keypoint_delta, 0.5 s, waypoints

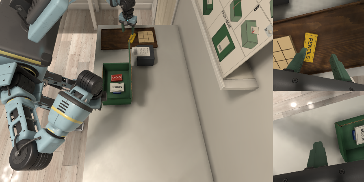R -151 730 323, 0 100 0, -2 0 100, 0. L -33 824 929, 0 100 -1, -94 0 35, 57. Base. Camera 898, 3 87 48, 100 -3 0

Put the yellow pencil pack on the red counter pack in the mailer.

R500500500500500495500500504 L527509504500501498503500505 B500500500
